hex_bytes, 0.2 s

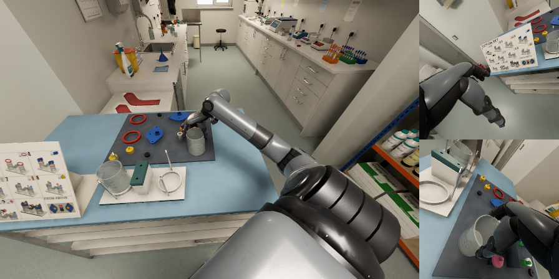R -67 497 531, 0 100 0, -98 0 19, 83, tips 17 -1 124, 28 97 125, 6 98 125, -13 40 64. L -576 222 -126, 0 100 0, 62 0 -79, 96, tips 17 13 122, 29 -106 123, 6 -107 125, -18 -107 121. Base. Head -38 45. Camera 620, 0 71 71, 100 0 0

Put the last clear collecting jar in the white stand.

8038007DA8008008004DA8008008008008008008007EC8047FF8017E2800800800800800800000800800800800800800800800800800800800800800800800800
